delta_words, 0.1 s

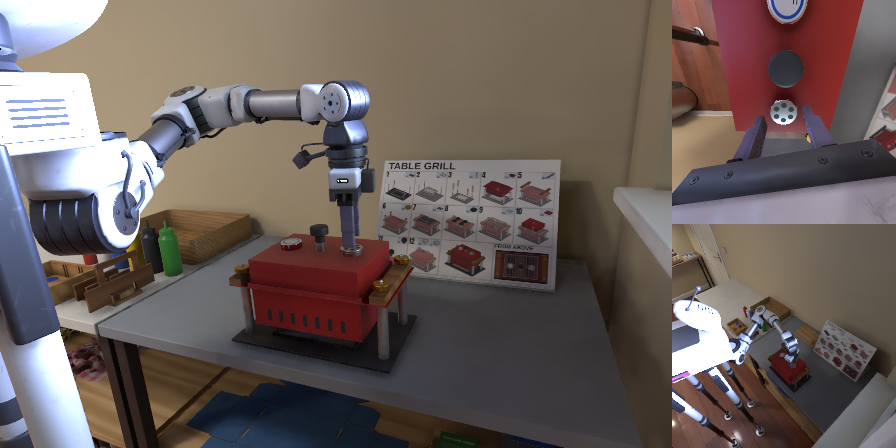R 12 222 700, 0 100 1, 17 -1 99, 51. Base. Camera 423, -2 28 96, 100 6 0

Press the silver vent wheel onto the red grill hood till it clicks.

R left 1 up 9 B500500500
